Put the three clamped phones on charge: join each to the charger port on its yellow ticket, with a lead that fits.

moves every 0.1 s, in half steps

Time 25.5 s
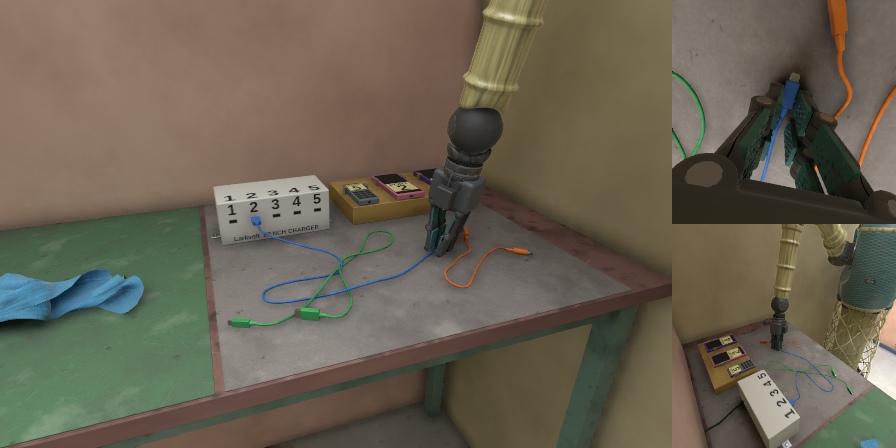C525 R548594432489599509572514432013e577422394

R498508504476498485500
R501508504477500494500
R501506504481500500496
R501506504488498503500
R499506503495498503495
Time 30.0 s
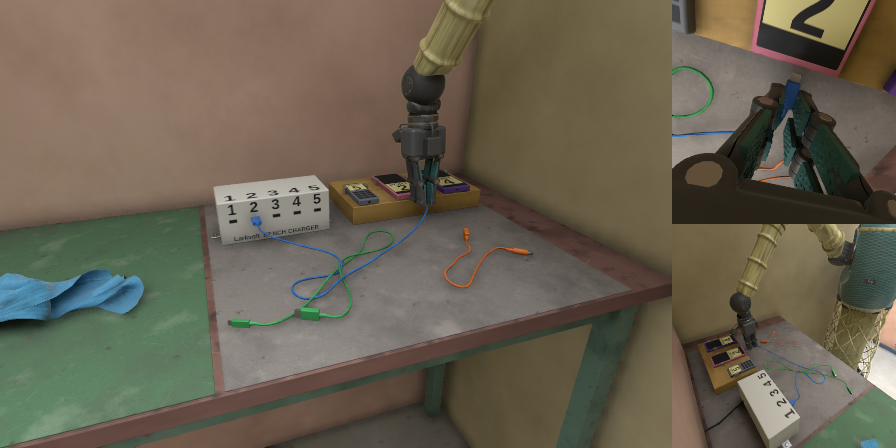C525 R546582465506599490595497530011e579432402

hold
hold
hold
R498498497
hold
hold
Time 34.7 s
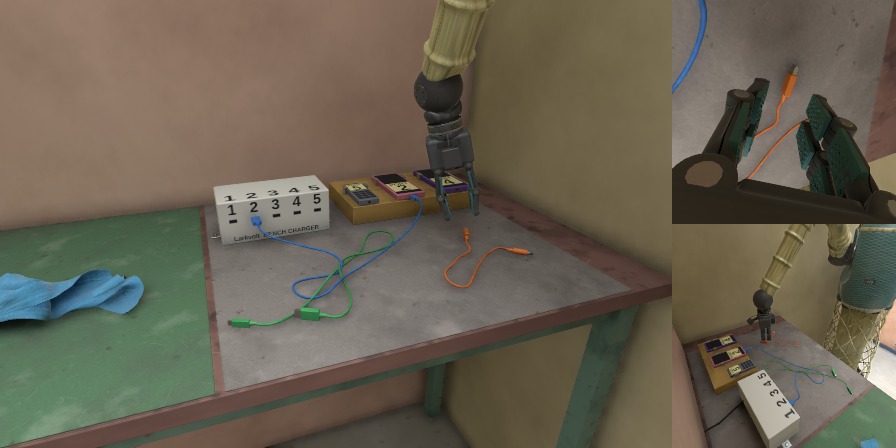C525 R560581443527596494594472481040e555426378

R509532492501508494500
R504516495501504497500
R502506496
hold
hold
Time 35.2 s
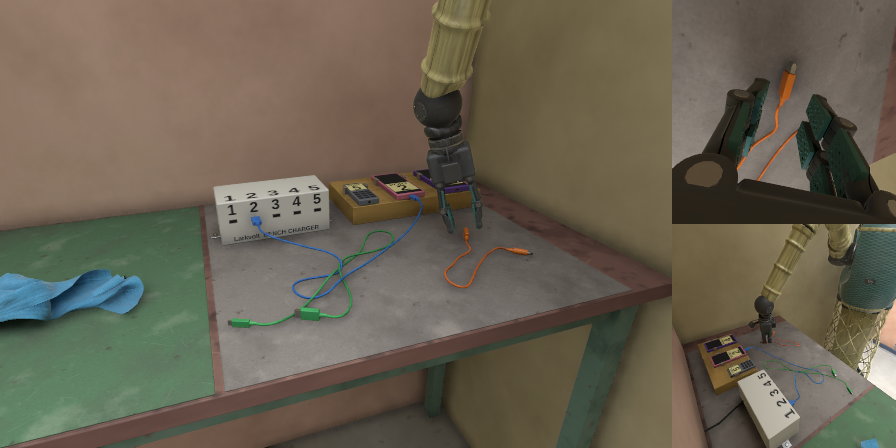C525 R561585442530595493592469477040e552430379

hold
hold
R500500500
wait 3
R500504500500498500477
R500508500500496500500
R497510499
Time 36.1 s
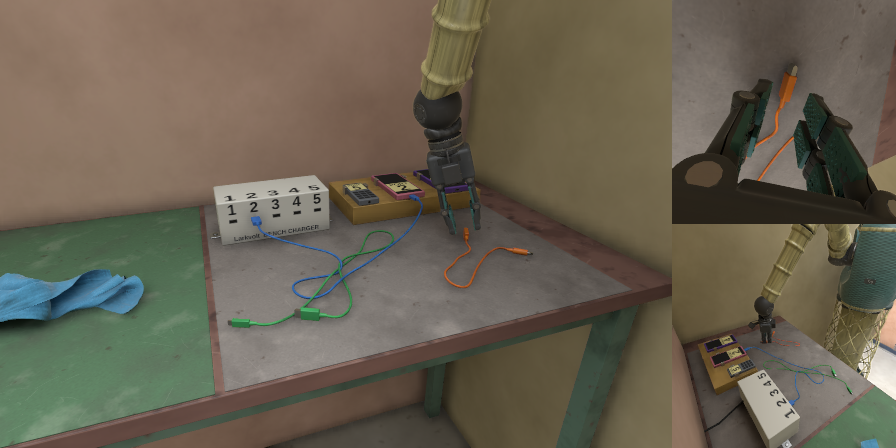C525 R562587442530595493593469479024e552431380

R497512499500498500500
R498514501500496500500
R500516500500496500500
R500516500
R500512500
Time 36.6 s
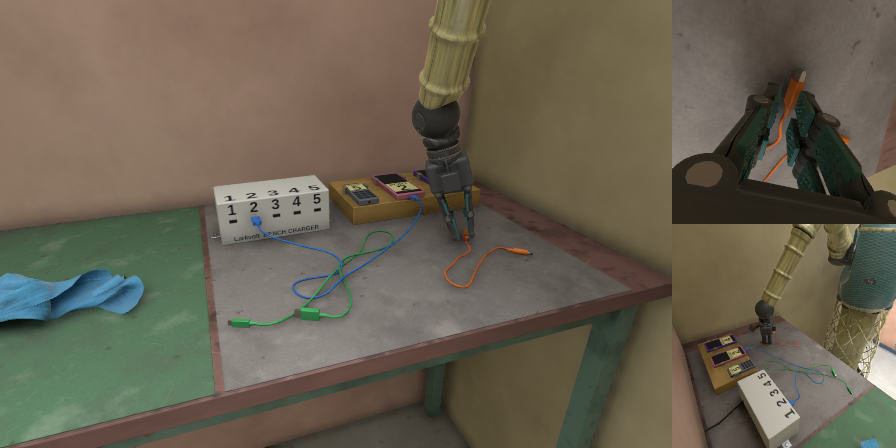C525 R561591442530595494593469481017e551434381

R506506498
R512506497
R514508496
R512510497
R512514497
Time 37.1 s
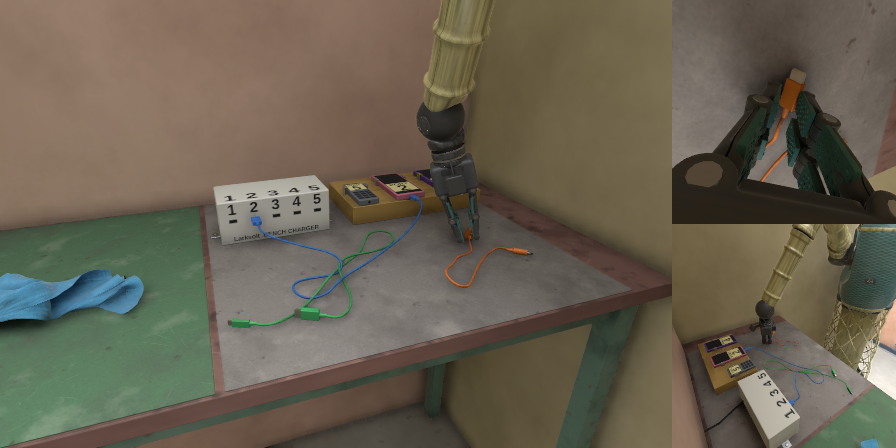C525 R564591441530595494593469481018e551434382

R511514498
R504512499500500507500
R502506499500500512500
R504506499503500519500
R506508498505500526500
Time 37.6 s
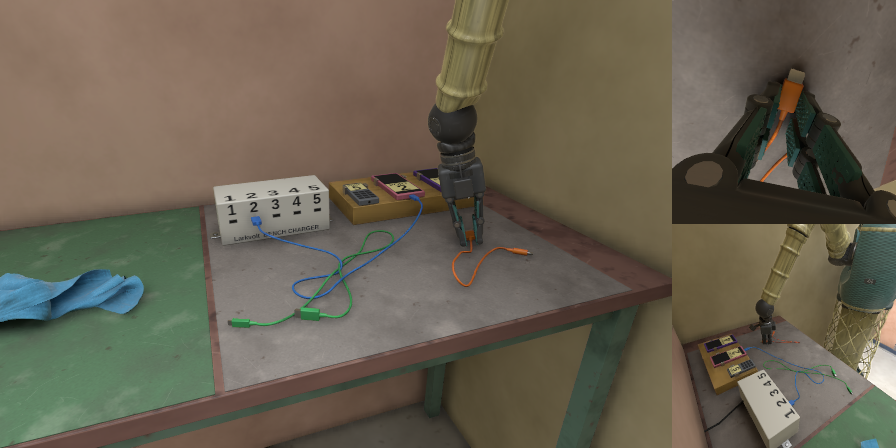C525 R566593441522597495595477480018e559431387

R506508498506500527500
R506508498506500527500
R504508499504500521500
R504506499502500513500
R502506499500500507494
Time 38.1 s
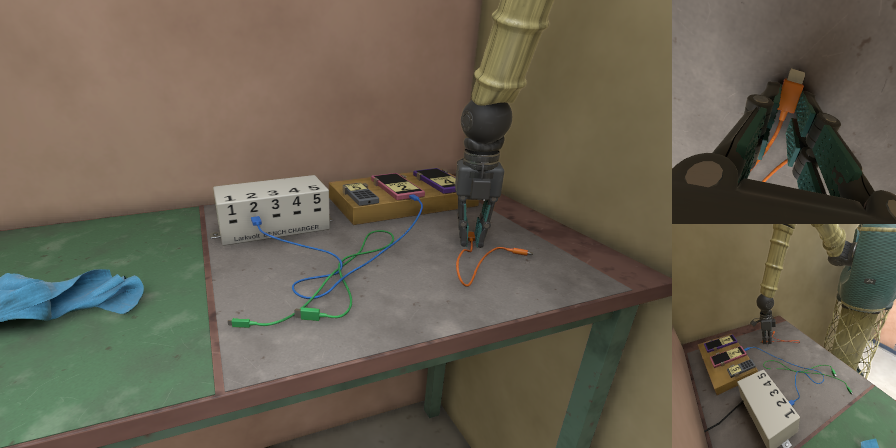C525 R567594441501600500598499481018e580425398

hold
R500504500499502498493
hold
R502504499500500500500
R502504499
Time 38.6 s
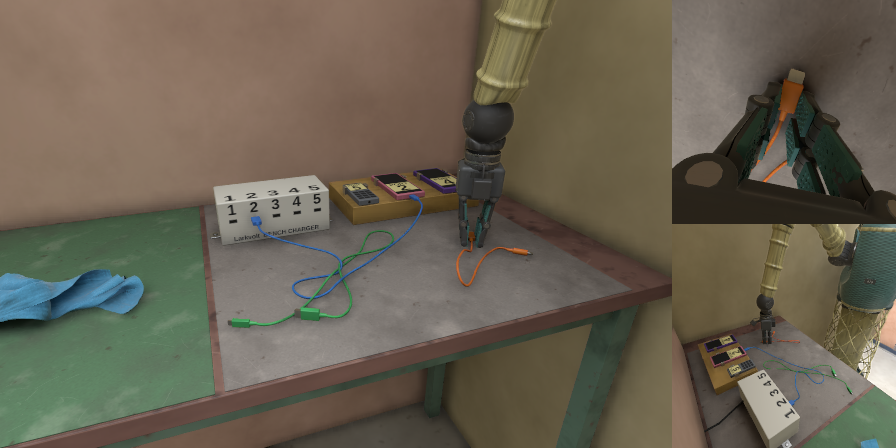C525 R567594441500600500598500480017e581425398

hold
hold
R500492500500500500490
R496476498500498500500
R482452498500494500500
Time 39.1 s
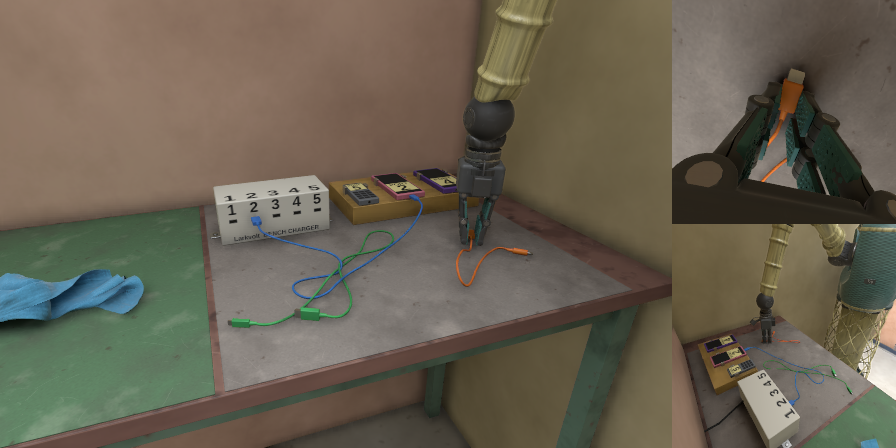C525 R566592441500600500598500481017e582423397

R462434496500490500500
R432434491500486500500
R408444491500484500500
R396458491500482500500
R392470492498480501500
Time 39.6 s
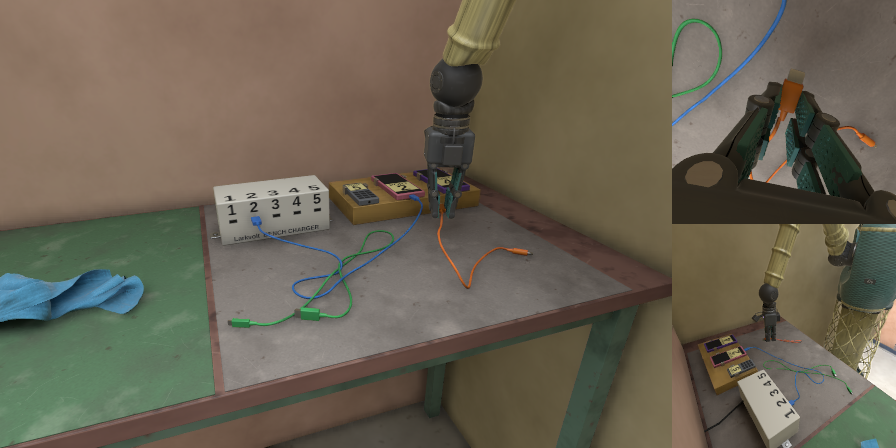C525 R547577439500600500600500494016e574415385

R389482491499480503500
R387490492499480503500
R386498490501478502500
R386504490501478502500
R389508494499478503500
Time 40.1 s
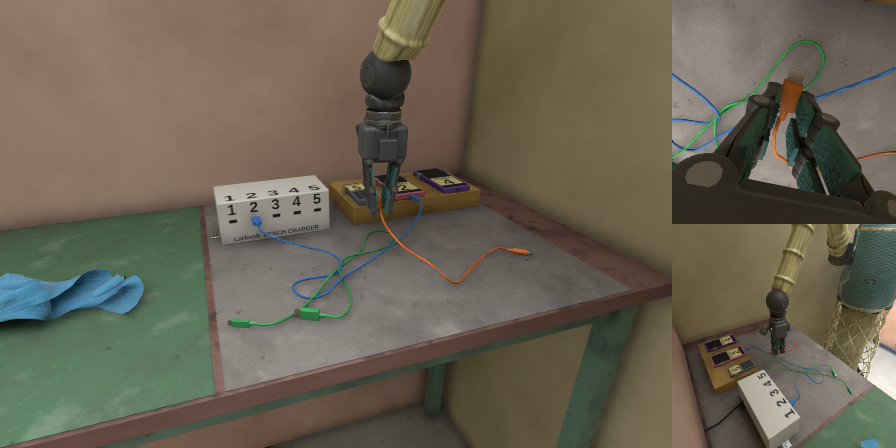C525 R516574437499600500599501514016e560421379

R394512498501478504500
R410524508501482504500
R429532522501484502500
R456532531501490502500
R480524535
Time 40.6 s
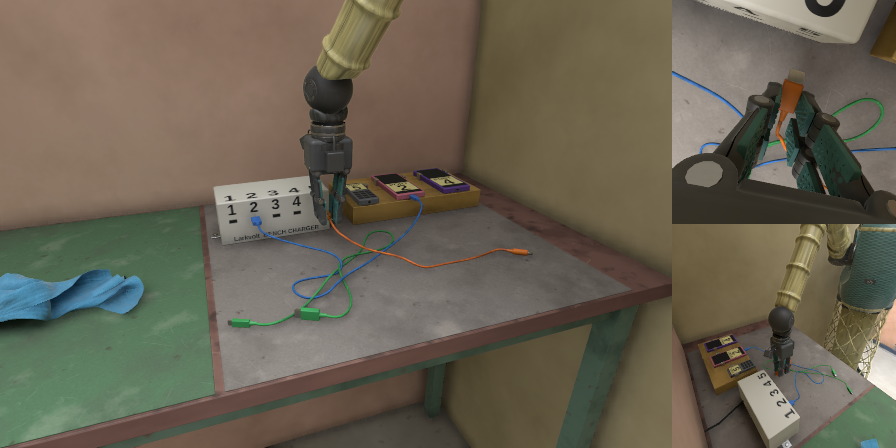C525 R493581440498600499595502530016e550435381

R495512525501498502500
R499502513
hold
hold
hold
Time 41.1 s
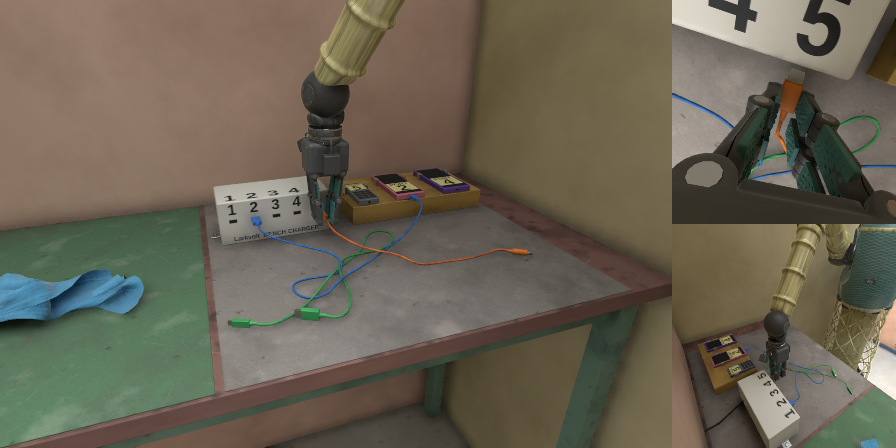C525 R492583444498600499595503531016e550438383

hold
hold
hold
R498498501
R496498505
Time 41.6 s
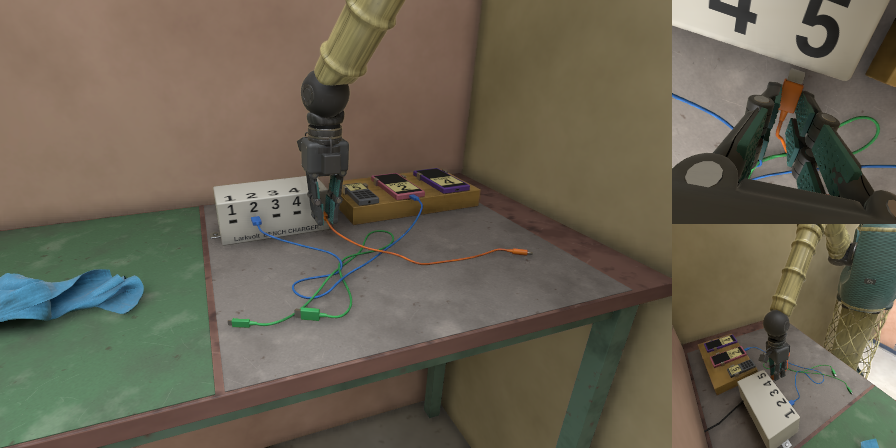C525 R492582444498600499595502531016e550438383

R497500509
R497502509
R498502508498502501500
R498500508
R497500509500500500500
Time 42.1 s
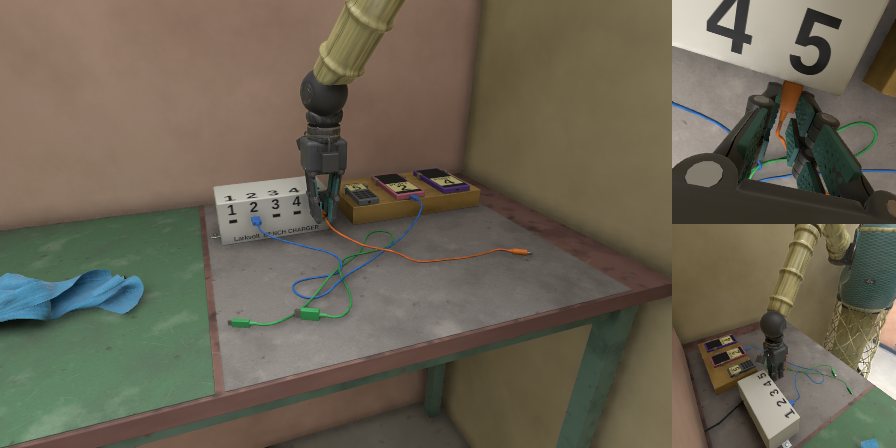C525 R491583447497600498595503531016e551440385

R496500512
R495500515
R495500515
R495500518
R494500520
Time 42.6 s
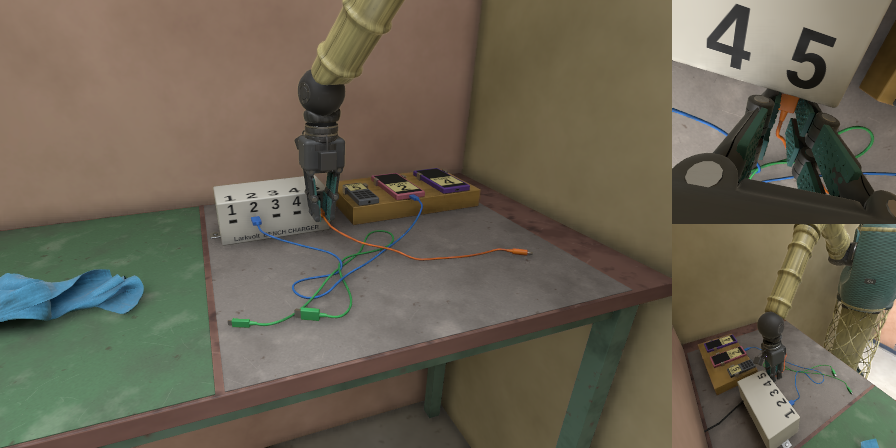C525 R490583448498600498595502531016e550441386

R494500520
R493500526
R491502530
R499502503503500501500
hold
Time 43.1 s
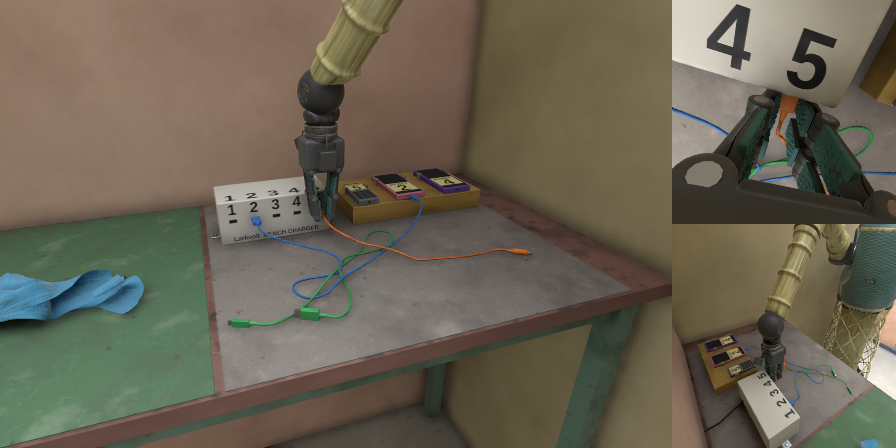C525 R490583448499600498595502531016e550442386

R499502503501500502500
R499502506
hold
hold
R502500503503502501500
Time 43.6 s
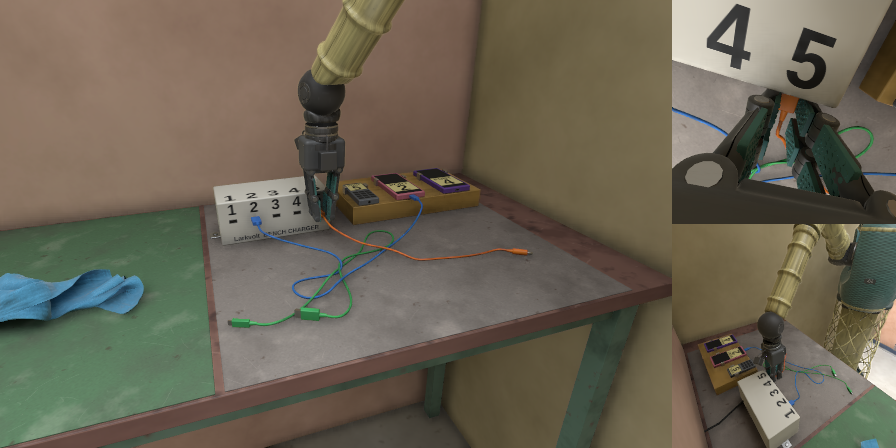C525 R490583448498600498595503531016e550441386

R501500502
R503500501501500502500
hold
hold
R500500500500500500500
hold
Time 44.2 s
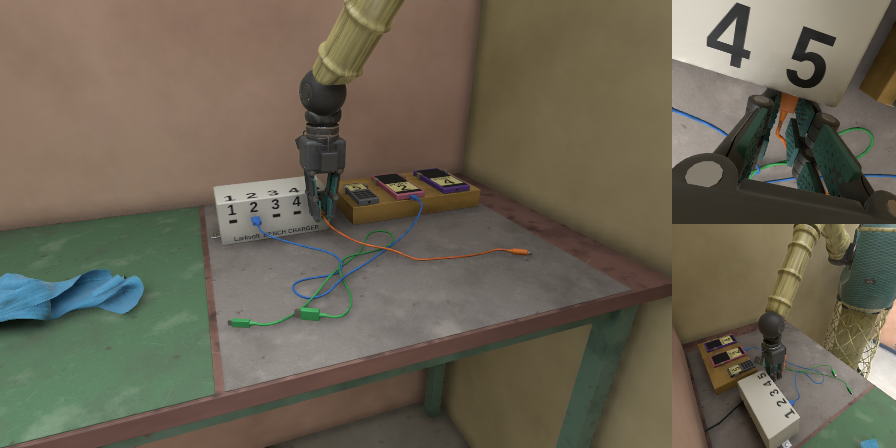C525 R490583448497600499595503531016e551441386

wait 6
R500500500500500500510
R500500500500500500509
hold
hold
hold
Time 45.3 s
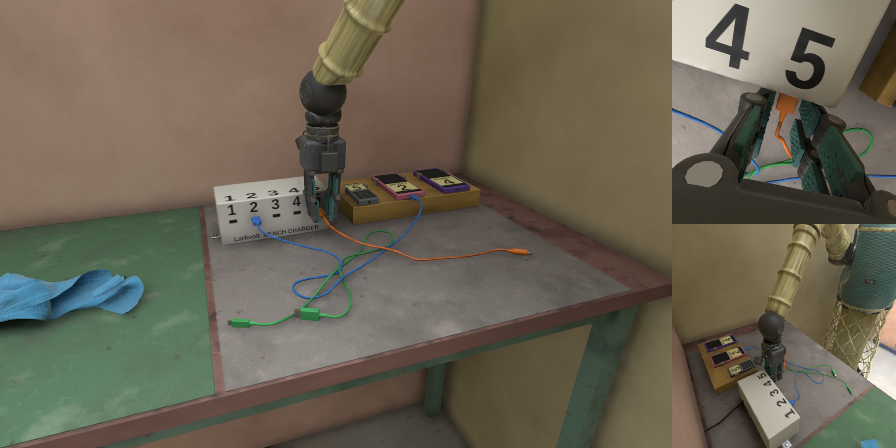C525 R490583449497600499595503531026e551441386

R502492496500502500500
R505480492500504500500
R521470481500516500500
R544464464499534498514
R569470455501550497500
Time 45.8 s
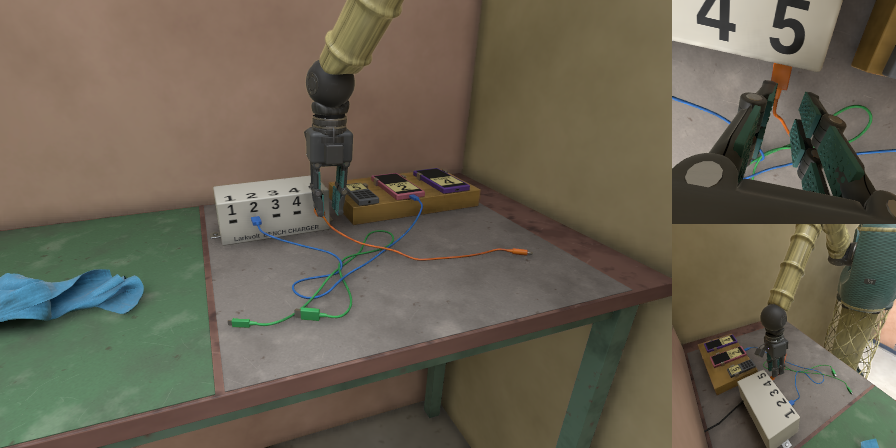C525 R495577444497600499598503518026e552433381

R588482455501564497500
R596494461499572498500
R602498470499574498500
R605500477499574498500
R607498481499574498500
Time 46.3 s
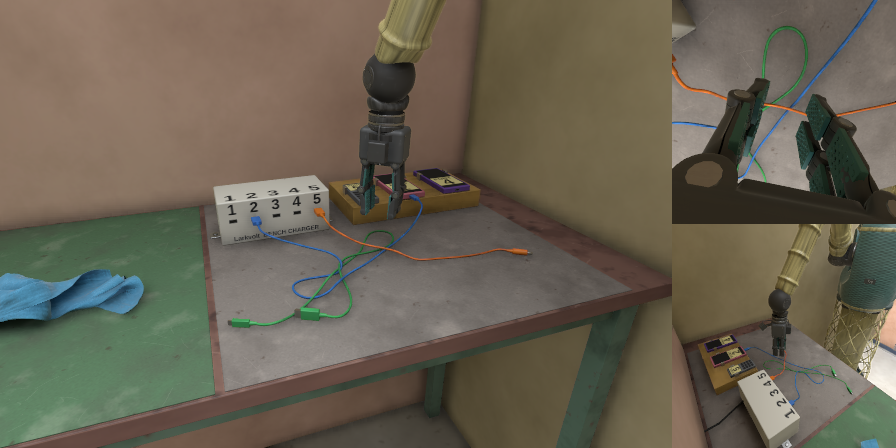C525 R522575435498600501588502453040e555419371

R606498483499574498500
R604500485499572498500
R606504486498572497500
R607508488499574498500
R606512486499572498500
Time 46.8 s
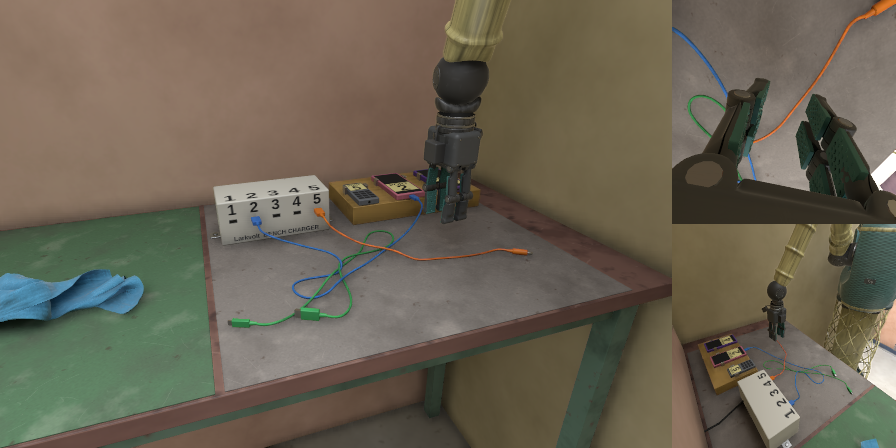C525 R552575431499600501536502407040e560413370

R606516486497570499500
R598526486497566499500
R588534488499558498500
R568536491499544498500
R546534494499528498500
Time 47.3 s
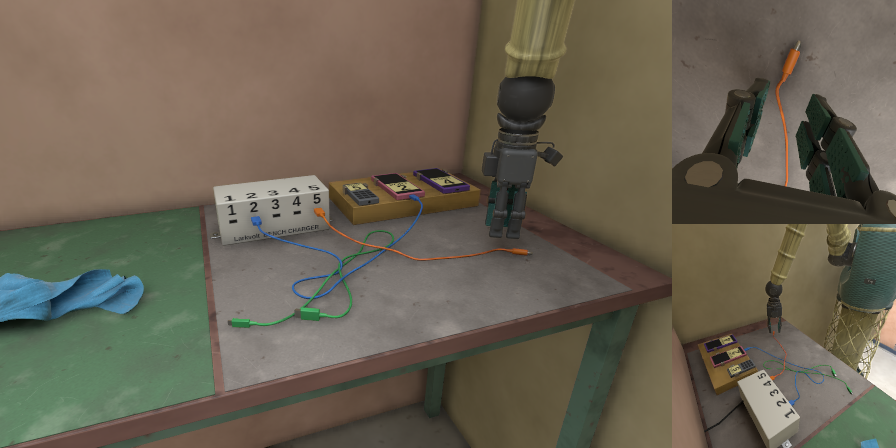C525 R577583427500600500479500402040e568414380

R528524496500516500500
R514514496502508499500
hold
R499500498
R499498498500500500500
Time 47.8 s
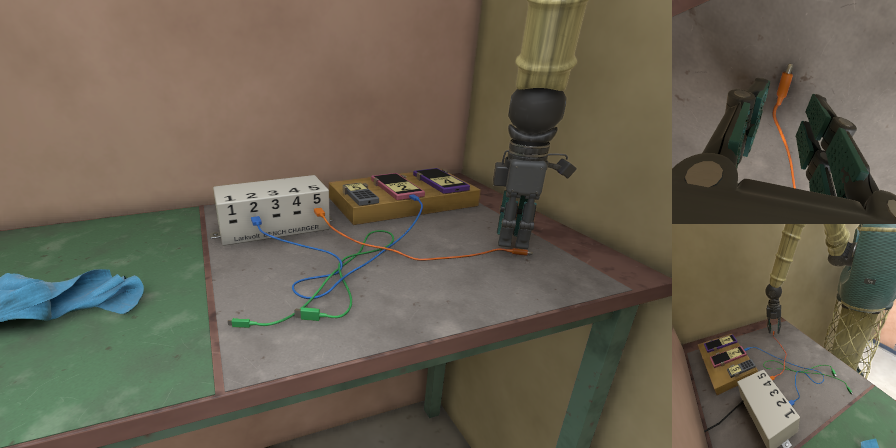C525 R581587427501600501471501404040e571416384

R500500500
hold
hold
R501506502500500500479
R502514503
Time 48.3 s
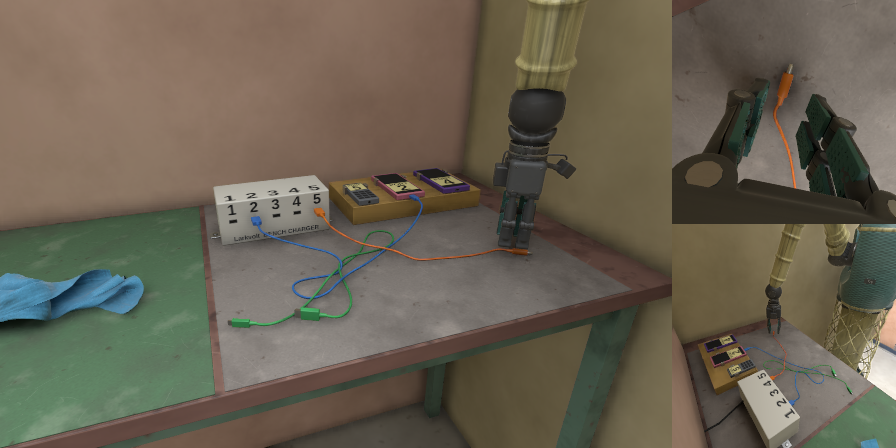C525 R581587427500600500471501404036e571417385

R503518505498498501500
R503520505
R501522502
R499520498
R499514498
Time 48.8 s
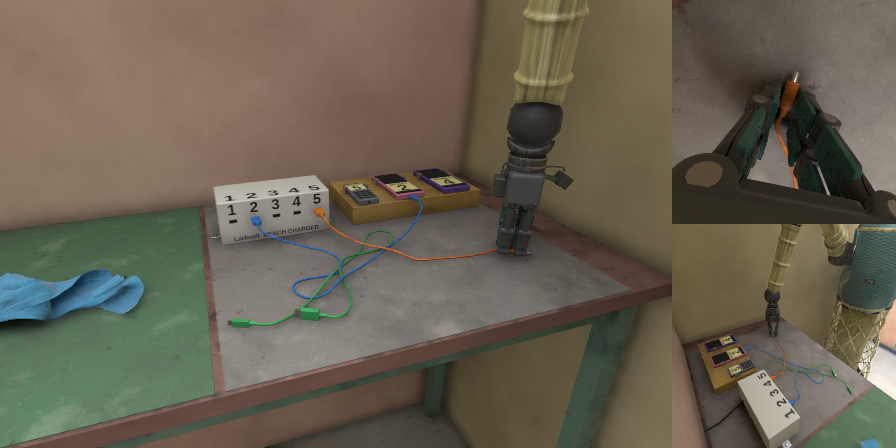C525 R582593428500600499472500404019e573421390

R500508500
R500504500
hold
R499502498500500500481
hold
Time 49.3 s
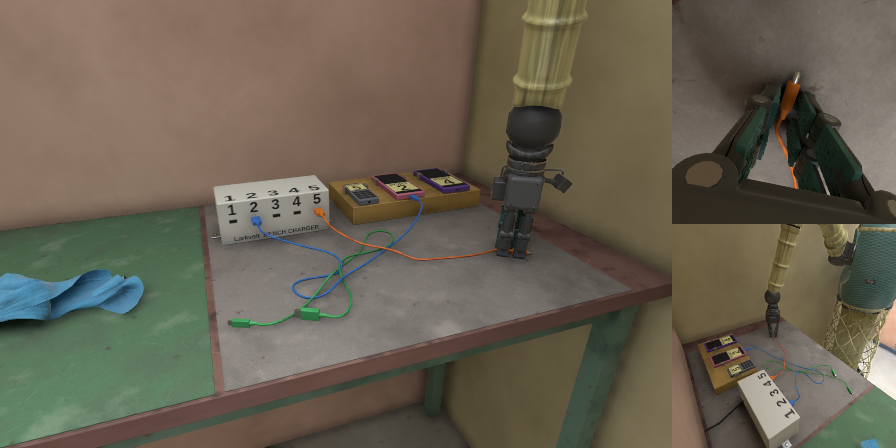C525 R582594428500600500472500404018e573422391

hold
R500500500
hold
hold
R500488500500496500500
R496474501500490500500
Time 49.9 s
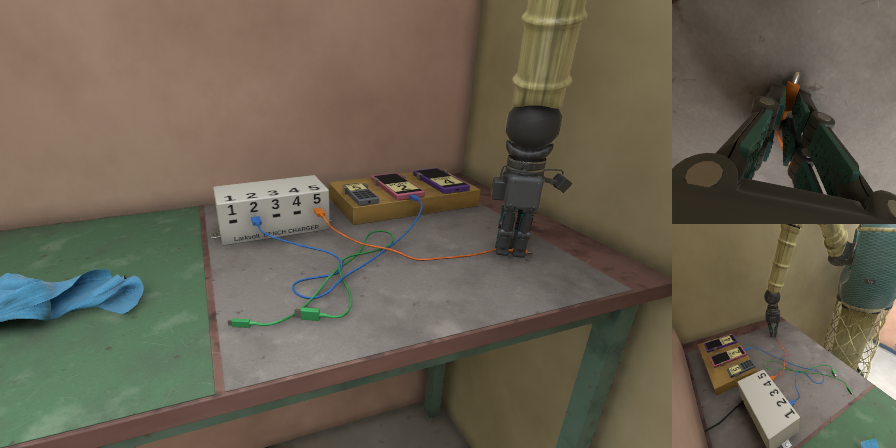C525 R581593428500600500473500404010e573421390

R485452503500478500500
R471438507500464500500
R449438514500448500500
R434446519500434500500
R424460523500428500500
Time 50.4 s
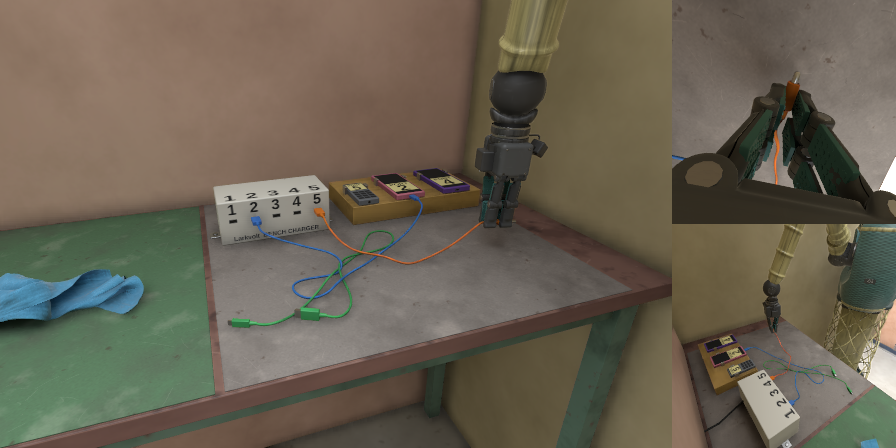C525 R571579431500600500513500401010e569413379

R421472525500428500500
R421482525500426500500
R422490522501424502500
R424496523501424502500
R423500524501424502500
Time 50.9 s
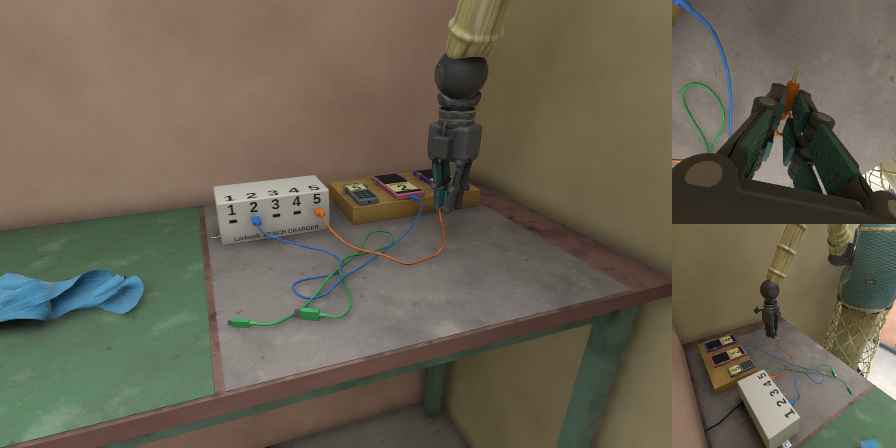C525 R550574438501600500576499435010e566414377

R423504524501424502500
R424506523501426502500
R427510524501426502500
R430514529500426500500
R441524534500434500500
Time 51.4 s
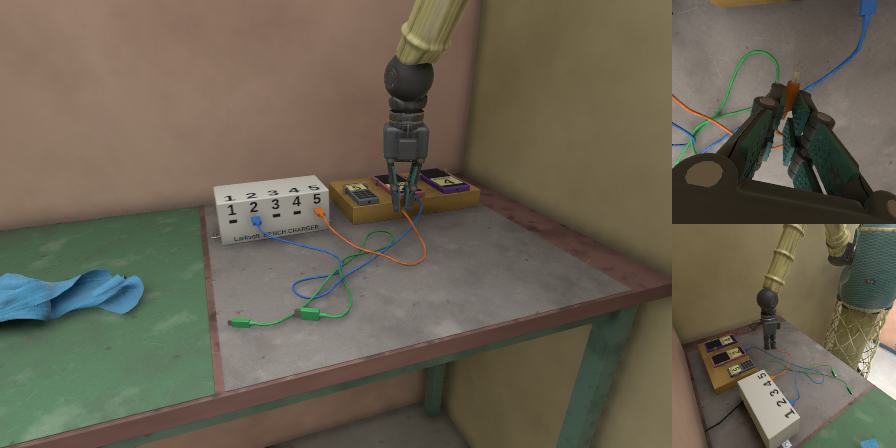C525 R529577445501600500600499502010e565422384

R453530538501448502500
R470528538501466502500
R484522534501482502500
R493512522
R497502509
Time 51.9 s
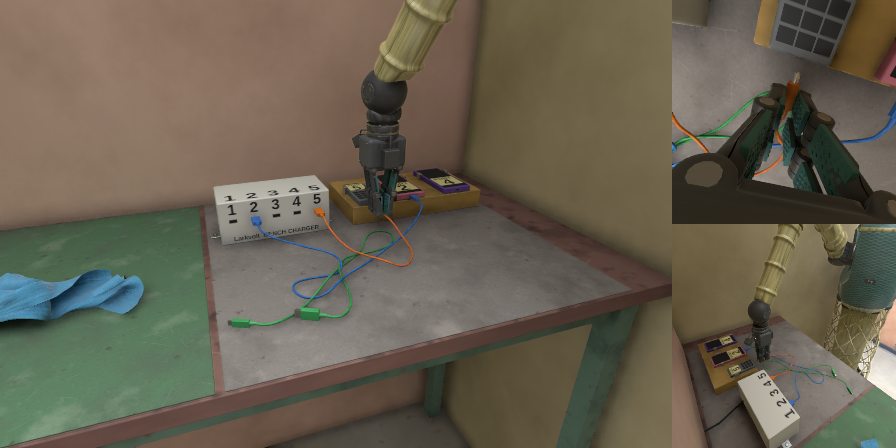C525 R521584455500600500595500531010e566432393

hold
R500498500500500500500
hold
hold
hold
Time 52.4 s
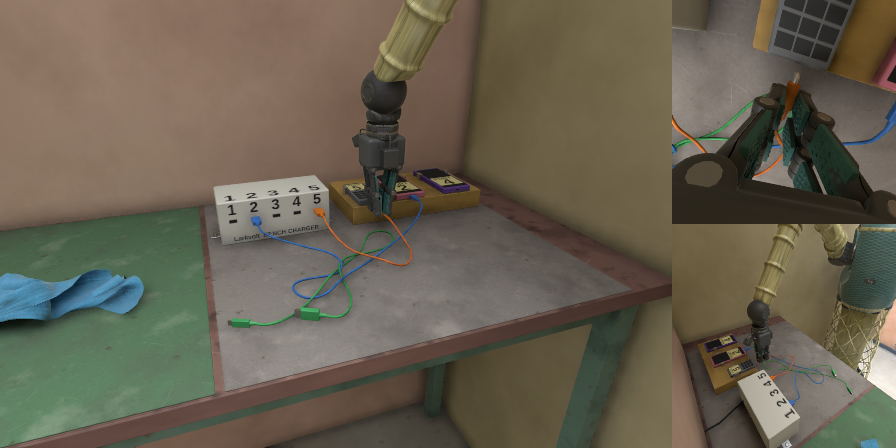C525 R521583455500600500595500531010e566432393

R497498499
R494496502
R494498502
R497500502
R498500504
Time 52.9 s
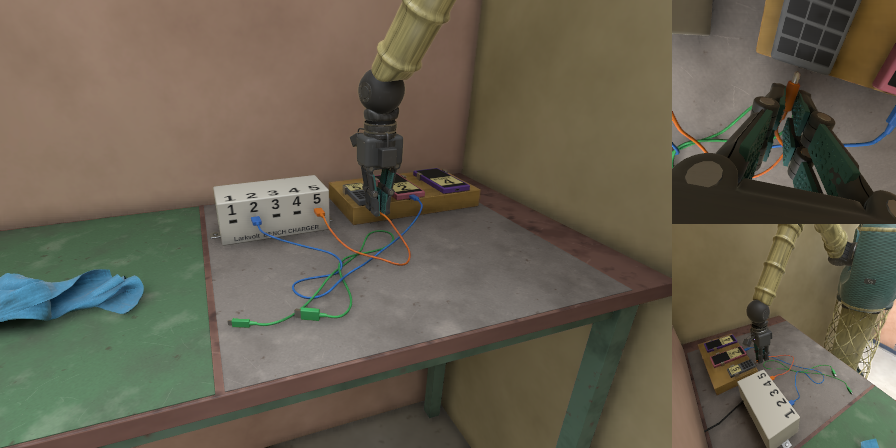C525 R520583456500600500595500531010e565433393

R499500506
R498500508
R497500509
R496500512
R495500515
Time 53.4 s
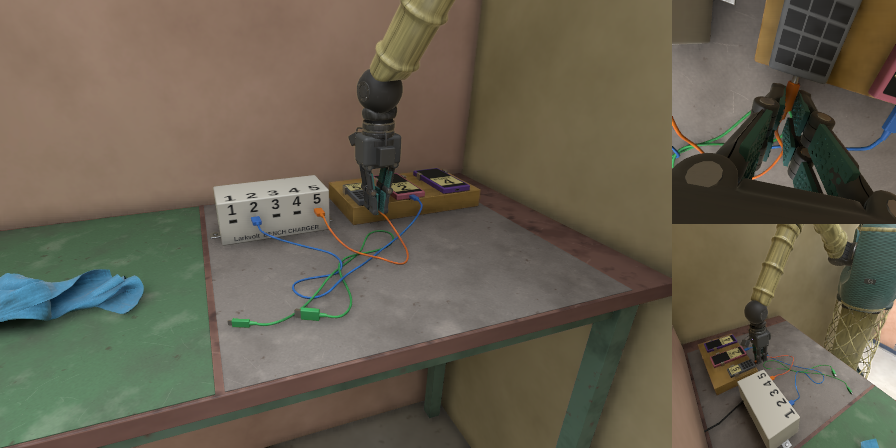C525 R519583458500600499595500531010e565434394

R495500515
R495500518
R495500518
R495500518
R494500523
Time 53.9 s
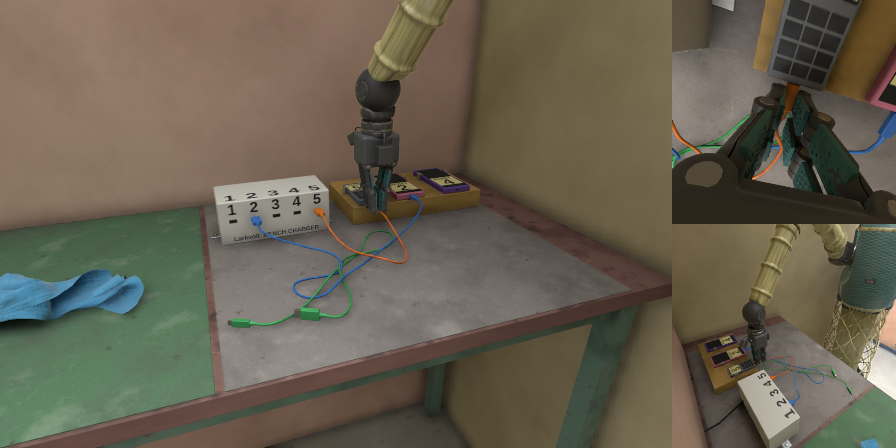C525 R519583459501600498595500531010e565436395

R491500527
R499502503503500501500
hold
hold
hold
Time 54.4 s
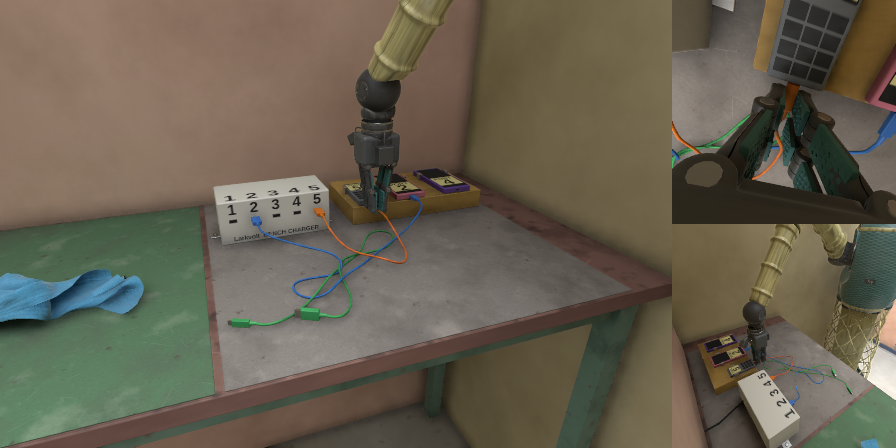C525 R519583459501600499595500531010e565435395

hold
hold
R501500502501502502500
R500500500
hold
hold
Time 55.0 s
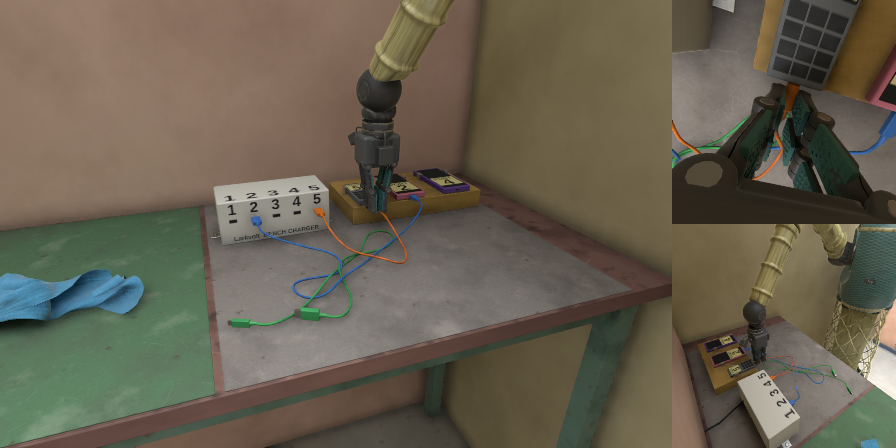C525 R519583459500600499595500531010e566435395

R502500499500500500510
hold
hold
hold
R498492497
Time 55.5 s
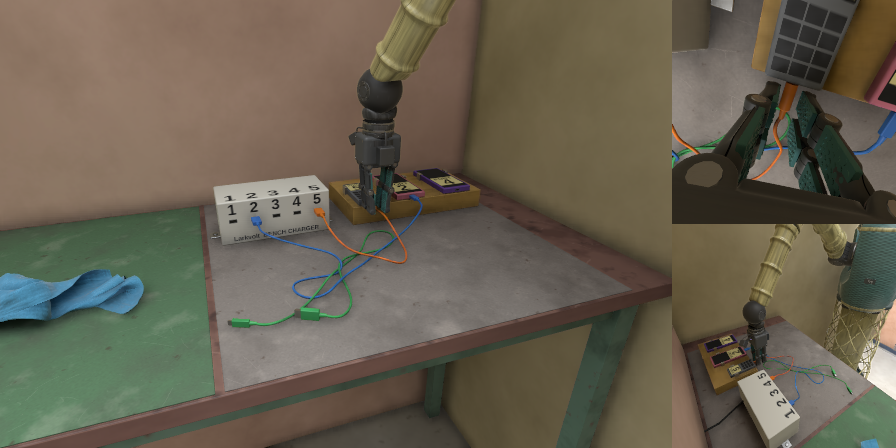C525 R519583459500600499595500531020e566434395

R500482493500498500500
R501472476501494502500
R499466448499486503500
R492468422497476507520
R484482403495466508500
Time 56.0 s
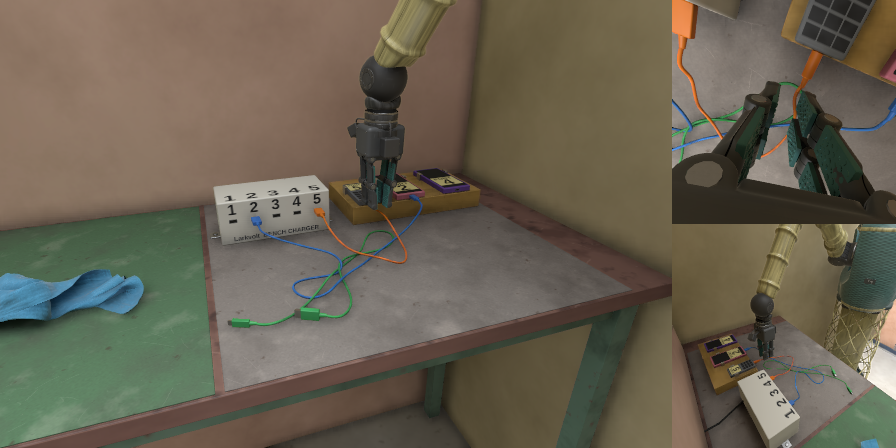C525 R518576448497600499591503541020e569425391

R476492397494460509500
R466498396492458510500
R461498396492456510500
R458498399492454510500
R455500398489454509500
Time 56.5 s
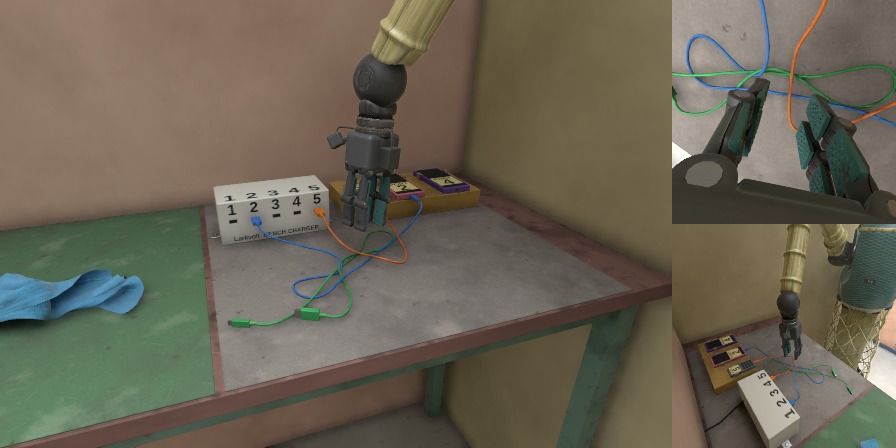C525 R511575423491599491570513570040e574419389

R456504400488454508500
R456510402487454506500
R456516402487456506500
R457526409487460506500
R464536419488466503500
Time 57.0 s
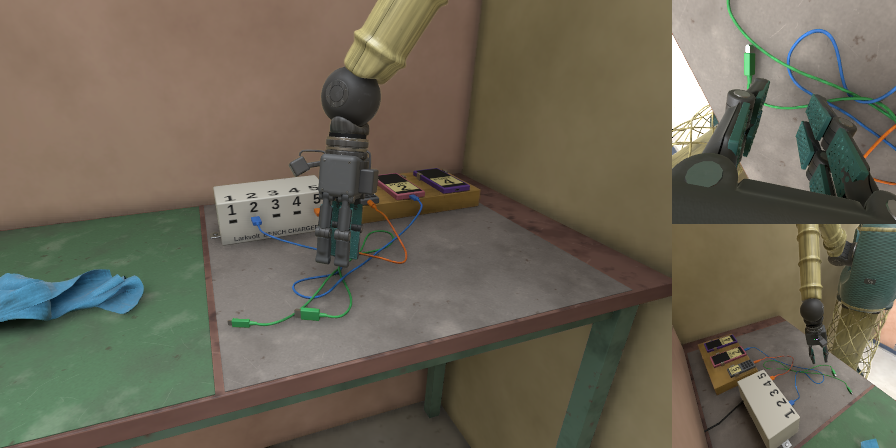C525 R497579393492597476530526592040e571425392

R472540439492474503500
R481536460494482502500
R488526474496490501500
R496516486498496501500
hold
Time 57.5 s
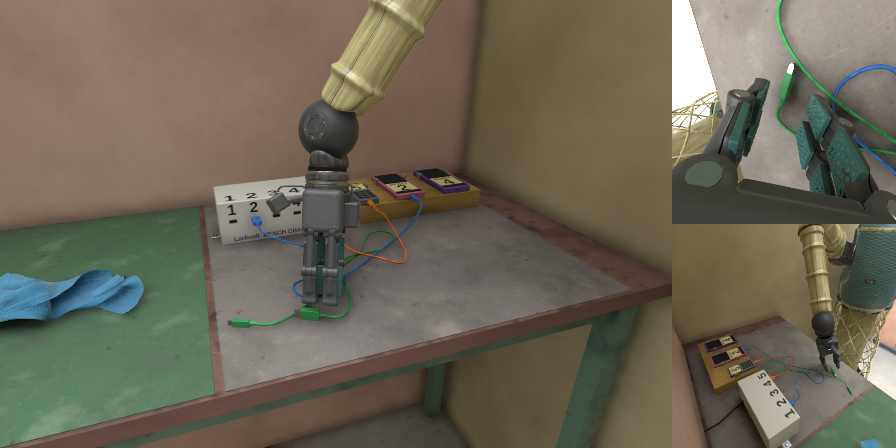C525 R493587382495595470515530594040e565434394

hold
R500500500
hold
hold
R498502501500498500477
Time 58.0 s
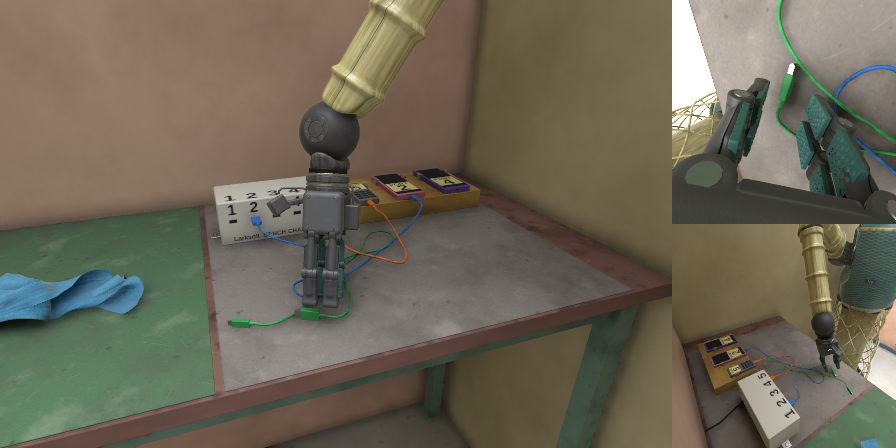C525 R493588382495595470515531594040e565434394

R498504501
R497506499
R497508499
R499510498
R500510500
